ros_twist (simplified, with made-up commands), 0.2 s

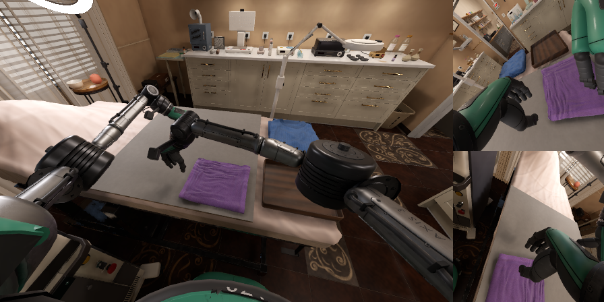R 419 259 973, -4 -10 -99, 37 92 -11, 40, tips 15 19 124, 21 74 125, 4 74 125, -13 75 122, -27 77 110. L 598 270 977, 2 -10 -99, -24 96 -10, 40, tips 15 -20 124, 21 -74 125, 4 -75 125, -13 -75 122, -27 -77 109. Base. Head 10 42. Camera 100 15 1401, 70 13 -70, 17 -98 -1

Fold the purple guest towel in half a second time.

right_twist: {linear: {x: 0.001, y: 0.000, z: -0.085}, angular: {x: -0.01, y: 0.04, z: 0.00}}
right_gripper: {position: 0.040}
right_thumb: {thumb_x: 0.000, thumb_y: 0.000, thumb_z: 0.000}
right_index: {index_x: 0.000, index_y: 0.000, index_z: 0.000}
right_middle: {middle_x: 0.000, middle_y: 0.000, middle_z: 0.000}
right_ring: {ring_x: 0.000, ring_y: 0.000, ring_z: 0.000}
right_little: {little_x: 0.000, little_y: 0.000, little_z: 0.000}
left_twist: {linear: {x: 0.001, y: -0.003, z: -0.082}, angular: {x: 0.00, y: 0.00, z: 0.00}}
left_gripper: {position: 0.040}
left_thumb: {thumb_x: 0.000, thumb_y: 0.000, thumb_z: 0.000}
left_index: {index_x: 0.000, index_y: 0.000, index_z: 0.000}
left_middle: {middle_x: 0.000, middle_y: 0.000, middle_z: 0.000}
left_ring: {ring_x: 0.000, ring_y: 0.000, ring_z: 0.000}
left_little: {little_x: 0.000, little_y: 0.000, little_z: 0.000}
cmd_vel: {linear: {x: 0.000, y: 0.000}, angular: {z: 0.00}}
head: {pan: 0.00, tilt: 0.00}
